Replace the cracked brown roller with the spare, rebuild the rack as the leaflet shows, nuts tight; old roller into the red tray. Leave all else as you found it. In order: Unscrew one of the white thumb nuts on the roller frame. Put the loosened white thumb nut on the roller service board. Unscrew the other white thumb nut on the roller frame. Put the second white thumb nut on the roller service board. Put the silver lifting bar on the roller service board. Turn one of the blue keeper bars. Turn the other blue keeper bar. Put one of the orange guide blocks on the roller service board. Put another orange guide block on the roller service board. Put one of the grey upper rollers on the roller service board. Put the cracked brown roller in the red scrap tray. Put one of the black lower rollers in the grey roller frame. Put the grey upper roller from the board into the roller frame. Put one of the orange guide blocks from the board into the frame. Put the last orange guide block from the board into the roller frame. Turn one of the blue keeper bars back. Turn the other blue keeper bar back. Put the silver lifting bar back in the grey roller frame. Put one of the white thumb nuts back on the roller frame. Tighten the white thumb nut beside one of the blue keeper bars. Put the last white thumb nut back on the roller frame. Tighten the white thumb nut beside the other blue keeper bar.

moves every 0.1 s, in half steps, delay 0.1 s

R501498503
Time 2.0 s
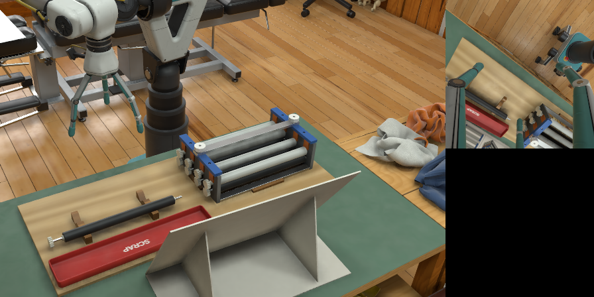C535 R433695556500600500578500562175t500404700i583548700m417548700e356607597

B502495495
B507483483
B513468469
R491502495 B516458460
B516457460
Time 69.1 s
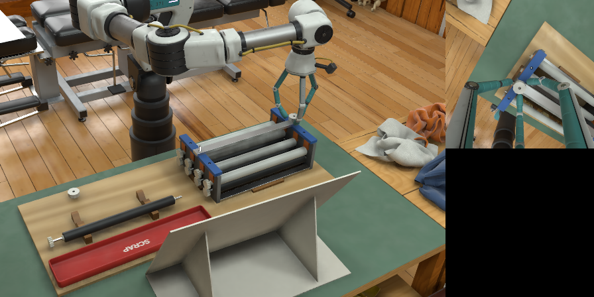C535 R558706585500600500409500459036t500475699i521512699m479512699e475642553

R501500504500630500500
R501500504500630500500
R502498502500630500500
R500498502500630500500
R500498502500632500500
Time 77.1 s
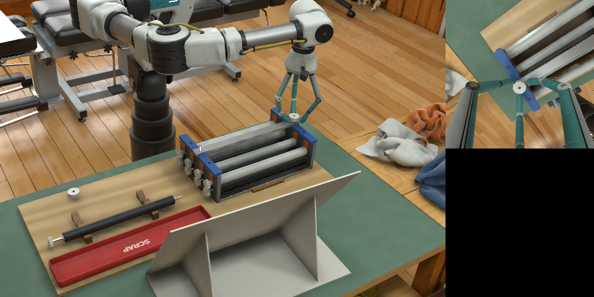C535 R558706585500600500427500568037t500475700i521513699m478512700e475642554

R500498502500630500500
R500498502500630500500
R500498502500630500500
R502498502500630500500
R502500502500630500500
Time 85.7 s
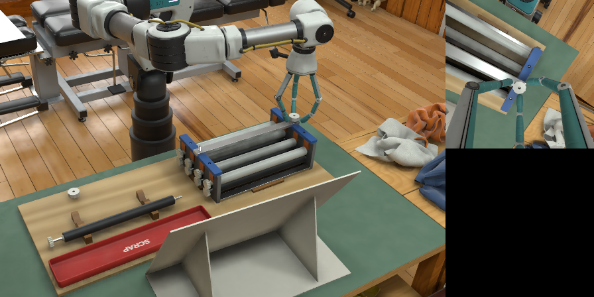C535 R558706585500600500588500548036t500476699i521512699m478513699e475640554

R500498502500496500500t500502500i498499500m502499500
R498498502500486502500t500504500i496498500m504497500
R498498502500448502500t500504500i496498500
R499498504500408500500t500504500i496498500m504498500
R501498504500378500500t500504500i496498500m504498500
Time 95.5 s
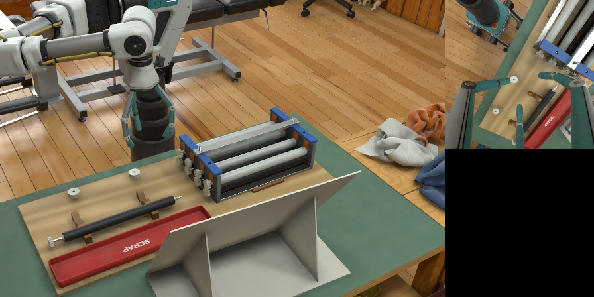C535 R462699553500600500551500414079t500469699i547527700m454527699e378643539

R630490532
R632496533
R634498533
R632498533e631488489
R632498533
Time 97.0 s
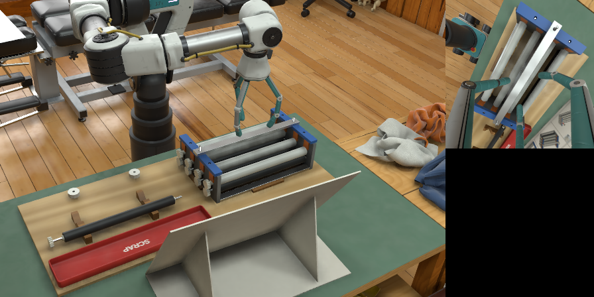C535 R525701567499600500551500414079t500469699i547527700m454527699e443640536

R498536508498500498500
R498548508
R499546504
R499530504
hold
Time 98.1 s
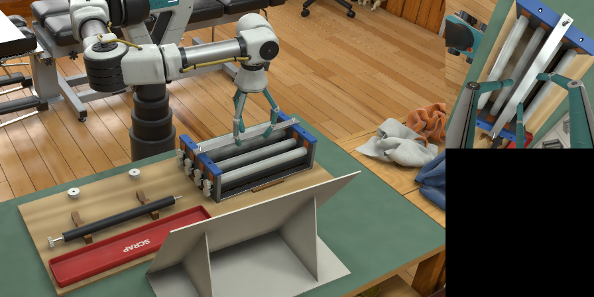C535 R525710567500600500551499414060t500480699i539523700m462523700e442645536

Rt500514498i491493499m512491499
Rt500511498i490491498m512489498
Rt500516495i490489498m511487497
Rt500522492i491487497m509485496
Rt500525490i492485497m507484496
Rt500527488i492483497m505482496
hold
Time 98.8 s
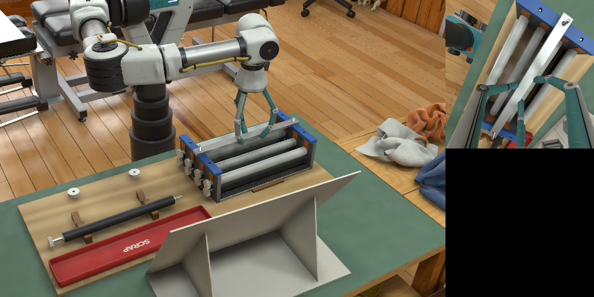C535 R525710567500600500551499414043t500492700i532521700m468521699e442645536

hold
R502478502t500508497i501497500m499497500
R502460502t500513496i502495500m498495501
R502440502t500519493i503492500m497492501
R494436501t500524491i502488499m498488501
R463442492t500526488i501484498m498484499
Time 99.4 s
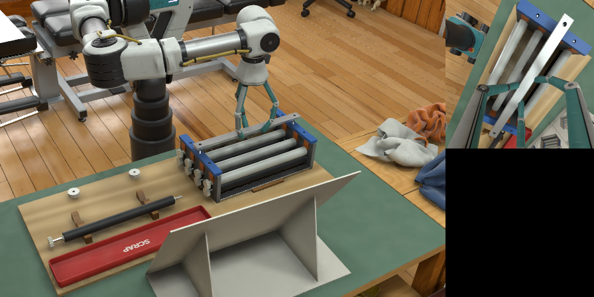C535 R525702567500600500551499414045t500494699i534523700m467523701e442641536

R426454482t500527487i500480497m499481497
R391472472
R378484468e374498479
R374492467
R374496467
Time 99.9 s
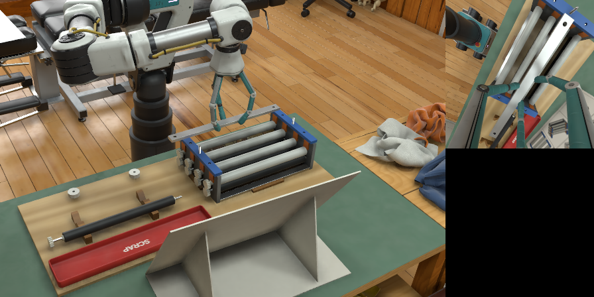C535 R504696561501600499551499414045t500494699i534523699m467523700e421639532

R374498469
R374498467
R374498467
R374496467
R374498469e361512537
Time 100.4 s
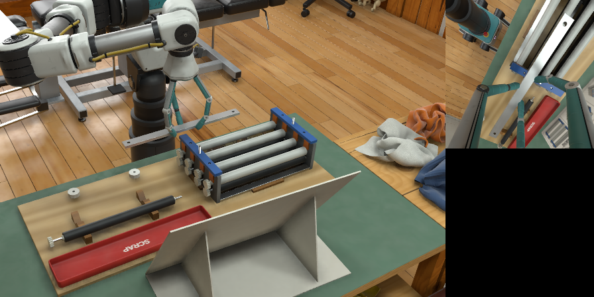C535 R476696553501600499551499414045t500494699i534523699m467523700e391642534

R374498467e356508549
R374496467
R374498467
R376506469
R380520470
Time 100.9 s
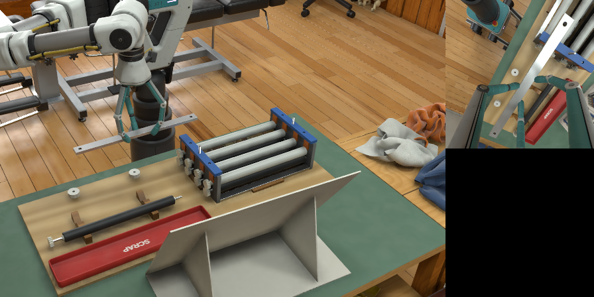C535 R448697546501600500551499414045t500494699i534523699m467523700e361644547

R395548473
R417578478
R450604487
R475614495
R492600500
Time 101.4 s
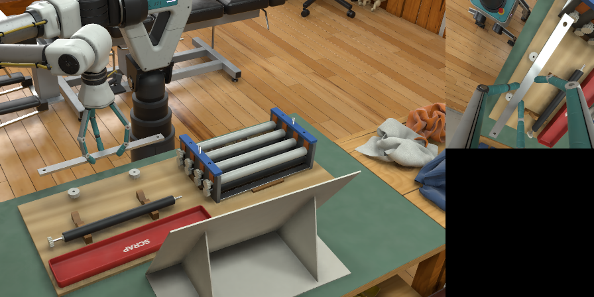C535 R431714541501600500551500414045t500494699i534523699m467523700e345649560

R500576502
R502542502
hold
hold
hold
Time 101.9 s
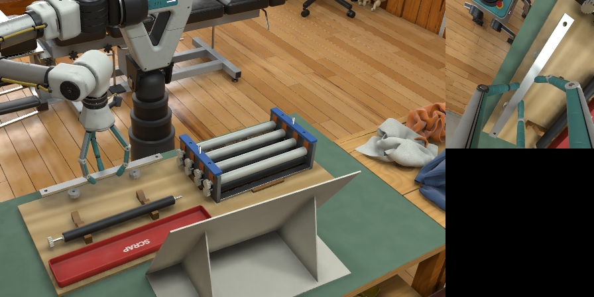C535 R431724541500600500551500414045t500494699i534523699m467523700e345651561

R501506504500500500500
R501518504
R501526504
R502524502
R502514502
hold
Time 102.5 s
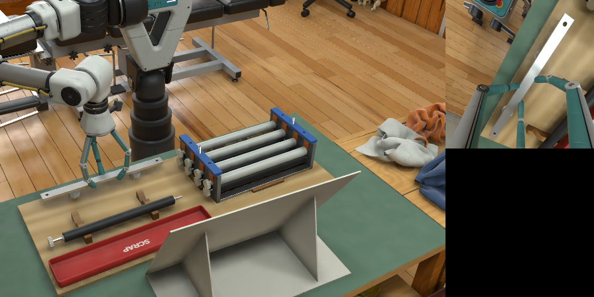C535 R431729541500600500551500414045t500494699i534523699m467523700e345652560

hold
hold
hold
Rt500486500i515509500m485509500
Rt500489498i523513499m477513499
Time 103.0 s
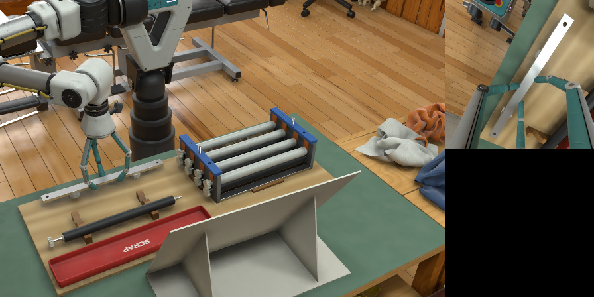C535 R431729541500600500551500414045t500494699i534523699m467523700e345652561

Rt500489498i525515499m475515499
R500498502t500486500i509505499m491505499
Rt500492502i495495500m505495500
Rt500497503i490492501m510492501
Ri492494501m508494501
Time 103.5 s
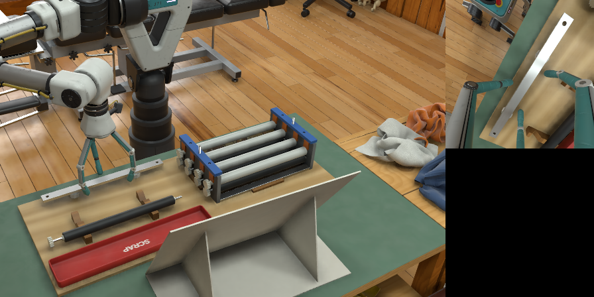C535 R431729541500600500551500414090t500475698i555534699m445534699e345652561

Rt500503500m504497500
Ri498498500m502498500
Rt500501500
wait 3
R502476502
R502450502
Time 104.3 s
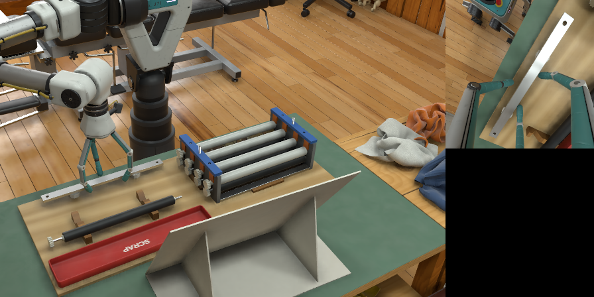C535 R431729541500600500551500414073t500478700i547527699m454527700e344652561

R502420502
R503402503
R511388506e513476488
R525380509502502500500e526474475
R555396520502514502500e554476450
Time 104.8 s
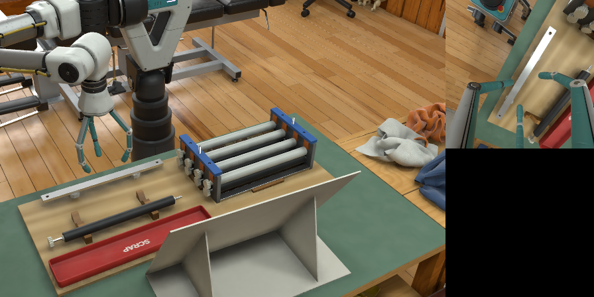C535 R432711541501600500551499414073t500478700i547527699m454527700e345650560

R586422529502530502500e578476433
R612456539500542502500
R626476542500548500500
R630492544500548500500
R632496545500546500500
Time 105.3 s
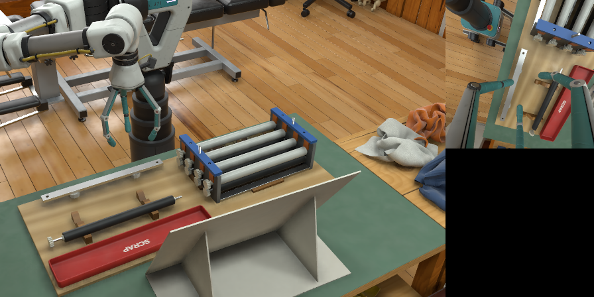C535 R455698548500600500525500403073t500478700i547527699m454527700e369644542

R630498544500546500500
R630498544498546498500e632488459
R630498544498546498500e630484469
R630498544498544498500e630484477
R630498544500544498500e632488486
